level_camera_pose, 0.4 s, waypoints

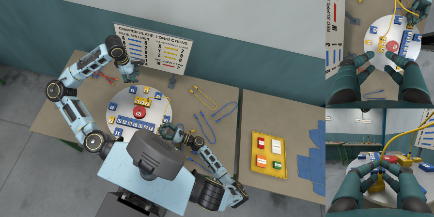R 61 1008 334, -92 0 39, 39 -4 92, 0, tips 19 -6 130, 19 7 130, -19 13 131, -19 -11 131. L -93 781 524, 25 97 2, -7 4 -100, 23, tips 19 20 131, 19 -19 131, -19 -20 131, -19 19 131. Base. Camera 1939, 6 91 41, 100 -7 0
R515752333408500539539496592000t500500500i500500500m500500500r500500500 L477695381525597502493504400023t500500500i500500500m500500500r500500500 B500500500

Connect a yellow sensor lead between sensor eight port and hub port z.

R517752333408502539539496592021t500489501i500511501m500504500r500493500 L484697390519598501480505402023i500499500
